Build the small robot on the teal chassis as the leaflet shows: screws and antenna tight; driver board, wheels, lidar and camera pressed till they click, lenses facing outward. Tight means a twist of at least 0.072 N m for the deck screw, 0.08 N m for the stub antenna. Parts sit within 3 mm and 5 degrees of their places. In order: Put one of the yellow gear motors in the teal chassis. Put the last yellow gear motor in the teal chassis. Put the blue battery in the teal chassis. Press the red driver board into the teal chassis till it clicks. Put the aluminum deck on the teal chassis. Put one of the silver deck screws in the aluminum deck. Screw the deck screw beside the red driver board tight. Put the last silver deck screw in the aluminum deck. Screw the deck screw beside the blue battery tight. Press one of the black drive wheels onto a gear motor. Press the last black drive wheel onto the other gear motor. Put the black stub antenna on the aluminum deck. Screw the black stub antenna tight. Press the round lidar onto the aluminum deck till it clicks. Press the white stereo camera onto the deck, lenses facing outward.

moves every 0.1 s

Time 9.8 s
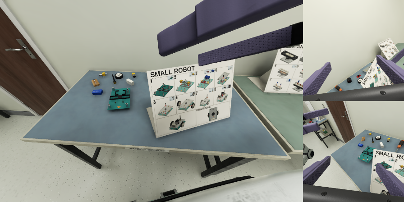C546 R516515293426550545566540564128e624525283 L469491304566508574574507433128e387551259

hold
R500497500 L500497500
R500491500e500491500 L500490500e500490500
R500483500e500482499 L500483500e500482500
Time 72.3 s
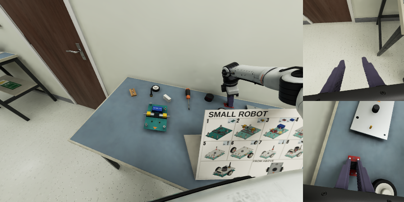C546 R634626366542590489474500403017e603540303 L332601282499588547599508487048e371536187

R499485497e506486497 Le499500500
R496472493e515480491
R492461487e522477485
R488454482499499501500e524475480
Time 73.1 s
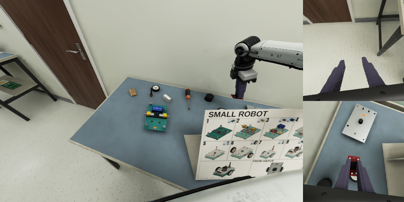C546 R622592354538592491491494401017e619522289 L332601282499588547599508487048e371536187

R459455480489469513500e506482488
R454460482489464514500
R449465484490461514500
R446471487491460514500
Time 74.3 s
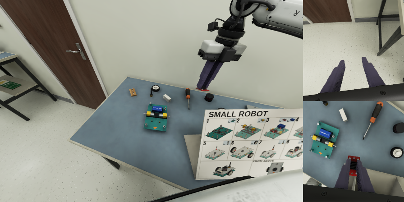C546 R557568339493600499599507511017e615514290 L332601282499588547599508487048e371536187

R443522495509458512500
R444528495511459512500
R445533494512460512500
R448538493513461511500
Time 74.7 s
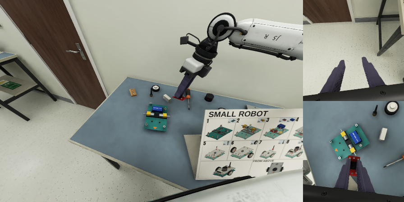C546 R529580336473596503565516574017e612520296 L331601282499588547599508487048e371536187

R451542491514464510500
R456546489514468509500
R462550488514473508500e491521509
R471548488510481506500e491520508
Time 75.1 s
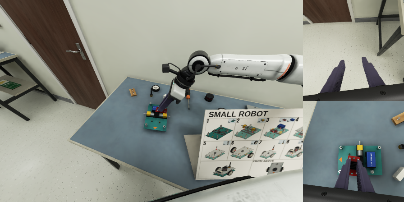C546 R512597332461592505525506597017e607530300 L332601282499588547599508487048e371536187

R481542490505491503500
R490532493
R496519497
R500510500
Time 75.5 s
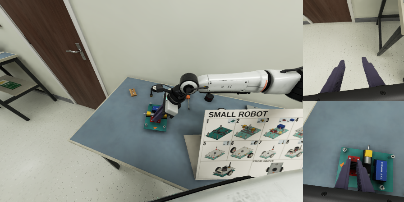C546 R505614328457590506513500599017e605536302 L332601282499588547599508487048e371536187

R501506501
R500504500
hold
hold
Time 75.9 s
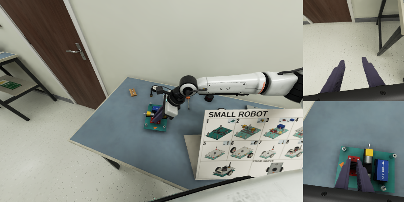C546 R505616328457590506513500599017e604537302 L332601282499588547599508487048e371536187

hold
R500501501
R501503501
R502504501500499501500
R501503500
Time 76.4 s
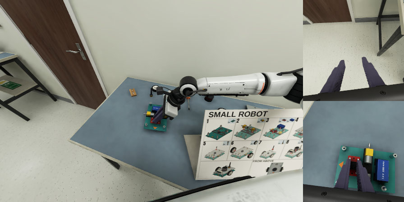C546 R506617328456590506512500599017e605538302 L332601282499588547599508487048e371536187

R500503500500500500500
R500504500
R500505500
R500505500
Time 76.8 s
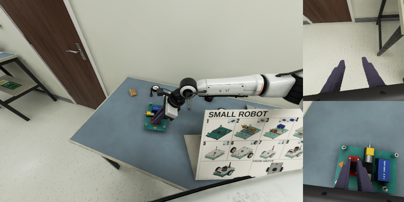C546 R506619328456590506512500599017e605539302 L332601282499588547599508487048e371536187

R500503500
hold
hold
R500505500
R500508500
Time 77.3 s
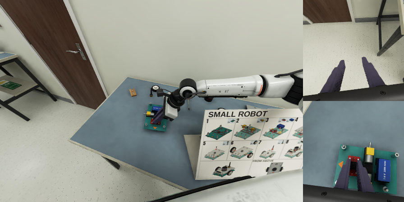C546 R506619328456590506512499599017e604539303 L331601282499588547599508487048e371536187

R500511500
R500513500
R500513500
R500512500
R500507500
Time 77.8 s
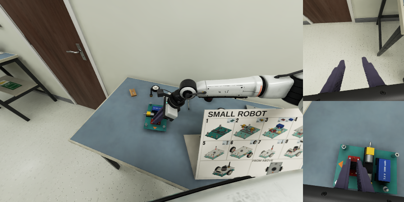C546 R506619329456589506512499599017e604540303 L331601282499588547599508487048e371537187

R500503500
R500501500
hold
hold
hold
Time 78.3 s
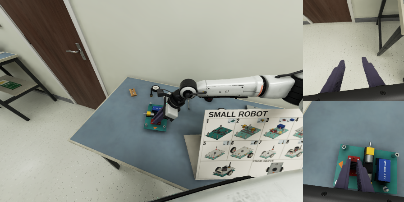C546 R506619328456589506512499599017e605539302 L331601282499588547599508487048e371536187

R500501500499500499515
hold
hold
hold
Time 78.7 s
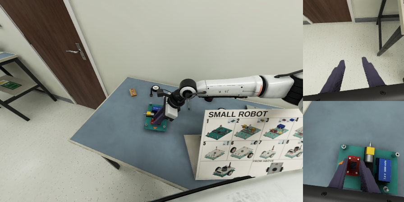C546 R506619328456590505512500599032e605539302 L331601282499588547599508487048e371536187

R500501500500500500500
R500500500
R500498500
R502490502
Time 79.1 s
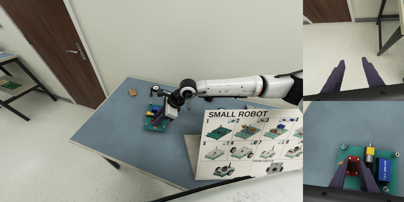C546 R506619328456590505512500599032e605539302 L331601282499588547599508487048e371536187

R507481504
R517474510e513486492
R529470516
R539469521
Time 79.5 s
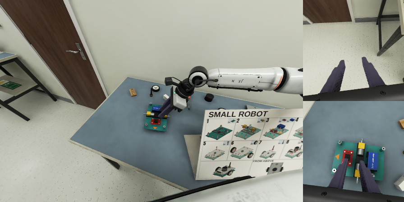C546 R515607334456590506512500599032e610534298 L332601282499588547599508487048e371536187

R546470523500501500500
R549472524500504499500
R551474524500507499500
R552476523500509499500
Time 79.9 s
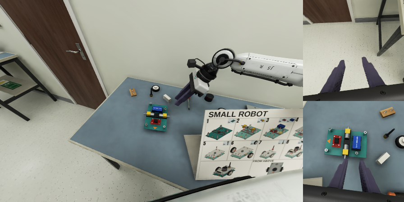C546 R537594345457590509520499598032e621532289 L332601282499588547599508487048e371536187

R554478523501510499500
R555479522501511498500e514493480
R556481521501512498500
R557482520501513499500
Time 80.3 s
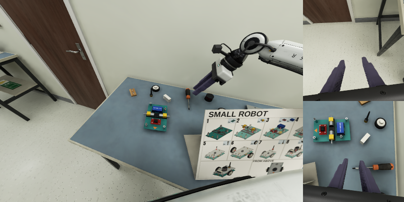C546 R562585354461590518536498593032e627530280 L332601282499588547599508487048e371536187

R558484518501513500500
R559486517502514500500
R560488515502514500500
R560489514502515500500
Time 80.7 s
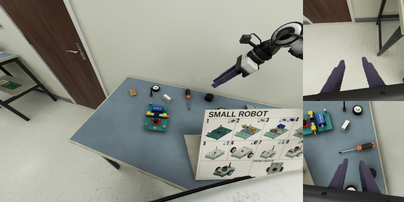C546 R588579362464589528555496583032e632531273 L332601282499588547599508487048e371536187

R561491512502515500500
R562494509502515501500
R563497507503515501500
R563499505503514501500
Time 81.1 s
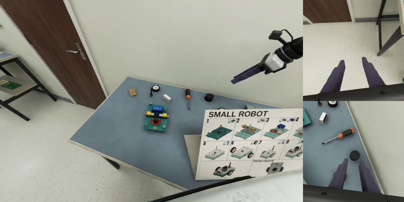C546 R612577366469588537571495571032e634532267 L331601282499588547599508487048e371536187

R562501502503514502500
R562506497503514502500
R561509494503513502500
R559513490503513503500
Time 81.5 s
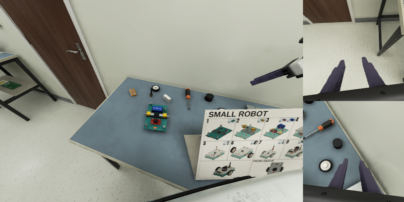C546 R642579365475584547585496553032e636533263 L331601282499588547599508487048e371536187

R557518486503513503500
R554524481504512502500
R549528477504511502500
R542533473503510503500
